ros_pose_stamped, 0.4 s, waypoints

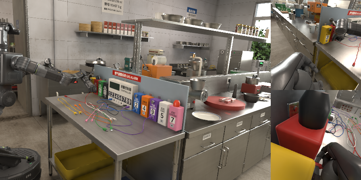R 604 -465 34, 33 -17 -93, -44 -90 0, 0, tips 15 36 105, 19 57 108, 6 45 63, -10 43 56, -22 42 51. L 575 -17 135, -47 -47 -74, -71 70 0, 13, tips 15 -27 124, 15 -66 125, 6 -44 74, -10 -41 66, -21 -39 59. Base. Camera -1035 -1684 526, 88 42 -21, 44 -90 6
right_pose: {position: {x: 0.6036, y: -0.4650, z: 0.0343}, orientation: {x: 0.956, y: -0.223, z: 0.185, w: 0.046}}
right_gripper: {position: 0.0000}
right_thumb: {thumb_x: 0.0153, thumb_y: 0.0362, thumb_z: 0.1053}
right_index: {index_x: 0.0185, index_y: 0.0566, index_z: 0.1078}
right_middle: {middle_x: 0.0065, middle_y: 0.0448, middle_z: 0.0625}
right_ring: {ring_x: -0.0101, ring_y: 0.0434, ring_z: 0.0557}
right_little: {little_x: -0.0219, little_y: 0.0419, little_z: 0.0507}
left_pose: {position: {x: 0.5748, y: -0.0170, z: 0.1346}, orientation: {x: 0.359, y: -0.862, z: 0.137, w: 0.331}}
left_gripper: {position: 0.0130}
left_thumb: {thumb_x: 0.0152, thumb_y: -0.0269, thumb_z: 0.1244}
left_index: {index_x: 0.0153, index_y: -0.0663, index_z: 0.1255}
left_middle: {middle_x: 0.0065, middle_y: -0.0435, middle_z: 0.0738}
left_ring: {ring_x: -0.0097, ring_y: -0.0407, ring_z: 0.0659}
left_little: {little_x: -0.0215, little_y: -0.0390, little_z: 0.0593}
base: {forward: 0.0000, left: 0.0000, turn_left: 0.000}

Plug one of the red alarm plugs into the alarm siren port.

right_pose: {position: {x: 0.6043, y: -0.4648, z: 0.0342}, orientation: {x: 0.957, y: -0.222, z: 0.184, w: 0.044}}
right_gripper: {position: 0.0037}
right_thumb: {thumb_x: 0.0153, thumb_y: 0.0329, thumb_z: 0.1057}
right_index: {index_x: 0.0184, index_y: 0.0582, index_z: 0.1082}
right_middle: {middle_x: 0.0065, middle_y: 0.0446, middle_z: 0.0623}
right_ring: {ring_x: -0.0102, ring_y: 0.0437, ring_z: 0.0556}
right_little: {little_x: -0.0213, little_y: 0.0411, little_z: 0.0510}
left_pose: {position: {x: 0.5750, y: -0.0172, z: 0.1344}, orientation: {x: 0.359, y: -0.862, z: 0.137, w: 0.331}}
left_gripper: {position: 0.0133}
left_thumb: {thumb_x: 0.0154, thumb_y: -0.0267, thumb_z: 0.1239}
left_index: {index_x: 0.0153, index_y: -0.0668, index_z: 0.1252}
left_middle: {middle_x: 0.0064, middle_y: -0.0435, middle_z: 0.0739}
left_ring: {ring_x: -0.0097, ring_y: -0.0407, ring_z: 0.0660}
left_little: {little_x: -0.0215, little_y: -0.0390, little_z: 0.0596}
